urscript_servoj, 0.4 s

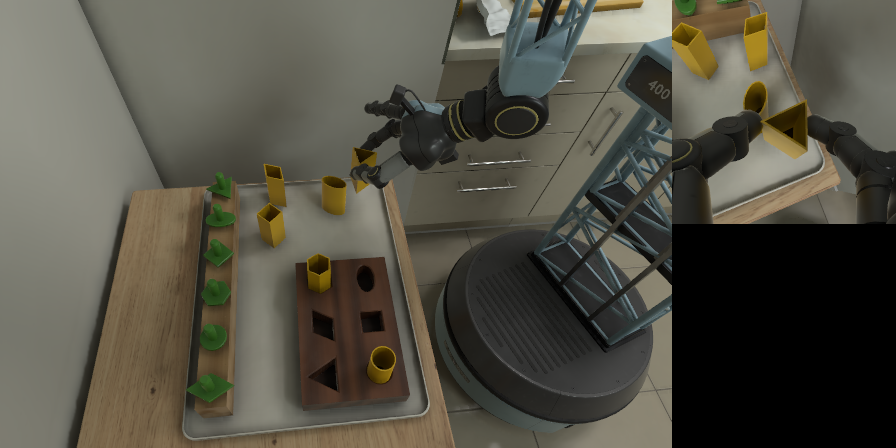R joints 10 44 -7 143 21 -52 97, 560 -240 134, 55 -49 -68, -64 -76 3, 36, tips 0 -31 176, 30 109 169, 0 28 178, -30 109 169. Torso joints 572. Camera 844 246 709, -25 -53 -81, -92 40 2
servoj([0.1771, 0.7613, -0.1177, 2.5013, 0.3602, -0.8992, 1.6850])
rq_move(194)
set_thumb([0.000, -0.031, 0.176])
set_index([0.030, 0.109, 0.169])
set_middle([0.000, 0.028, 0.178])
set_ring([-0.030, 0.109, 0.169])
set_torso([0.572])

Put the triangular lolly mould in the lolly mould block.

servoj([0.0949, 0.5800, -0.1164, 2.5142, 0.3442, -0.7554, 1.5844])
rq_move(220)
set_thumb([0.000, -0.026, 0.175])
set_index([0.030, 0.104, 0.172])
set_middle([0.000, 0.020, 0.176])
set_ring([-0.030, 0.104, 0.172])
